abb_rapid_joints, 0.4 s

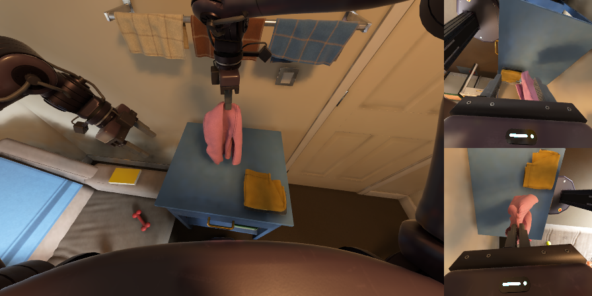R joints 136 3 -124 78 -73 50 66, 520 -26 413, 1 -3 -100, -100 -3 -1, 4. L joints 106 74 -92 113 -79 32 46, 429 231 335, 0 -50 -86, 100 0 0, 70. Torso joints 801. Base. Camera 130 1 704, 60 -1 -80, -2 -100 0
T_ROB_R: MoveAbsJ [136.3,2.8,-124.0,78.0,-73.1,50.1,66.5], vmax, fine, tool0;
T_ROB_R: g_MoveTo 4.3;
T_ROB_L: MoveAbsJ [106.5,73.6,-92.2,113.1,-79.2,32.0,46.3], vmax, fine, tool0;
T_ROB_L: g_MoveTo 70.0;
Set_torso [801.5];
Set_base [0.0,0.0,0.0];

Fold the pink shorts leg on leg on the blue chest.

T_ROB_R: MoveAbsJ [136.4,4.8,-121.5,81.1,-72.9,48.8,72.9], vmax, fine, tool0;
T_ROB_R: g_MoveTo 0.0;
